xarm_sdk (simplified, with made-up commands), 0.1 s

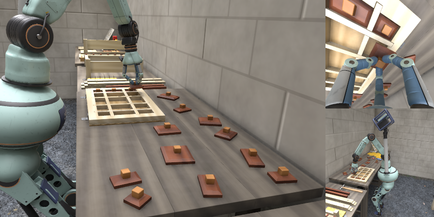R 391 217 82, 13 -8 -99, 99 -4 14, 15, tips 0 -14 143, 14 7 144, -15 7 144. Base. Camera 129 -1072 388, 29 90 -32, 96 -29 4
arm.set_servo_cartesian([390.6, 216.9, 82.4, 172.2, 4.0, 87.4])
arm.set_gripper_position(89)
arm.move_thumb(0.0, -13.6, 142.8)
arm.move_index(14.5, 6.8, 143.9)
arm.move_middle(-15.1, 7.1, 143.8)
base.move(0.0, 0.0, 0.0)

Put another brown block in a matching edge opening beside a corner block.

arm.set_servo_cartesian([377.1, 211.1, 68.3, 172.3, 4.9, 88.8])
arm.set_gripper_position(3)
arm.move_thumb(0.0, -0.1, 135.1)
arm.move_index(-12.0, -2.4, 126.4)
arm.move_middle(11.4, -2.1, 127.3)
base.move(-0.2, -0.1, 0.0)
